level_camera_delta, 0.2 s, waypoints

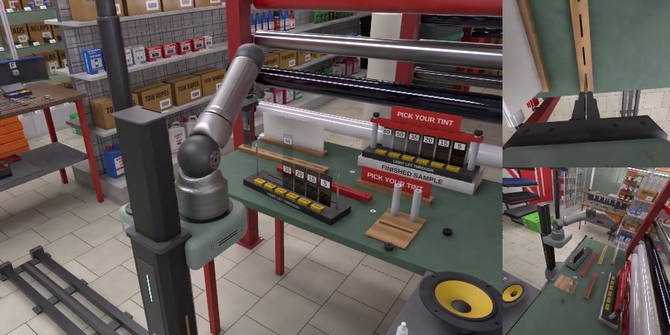R -41 591 1662, 0 100 0, -63 0 -78, 3. Base. Camera 715, -2 43 90, 100 4 0

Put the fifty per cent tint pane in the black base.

R503463491500500500497
